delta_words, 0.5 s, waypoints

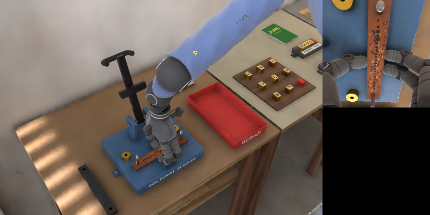R -10 938 731, 0 100 -1, 58 -1 -81, 27, tips 0 -26 157, 15 23 159, -15 23 159. Camera 1779, -1 71 71, 100 1 0

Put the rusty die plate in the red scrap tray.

R up 9 tipaway 0 close 16t500520491i500484493m500484493
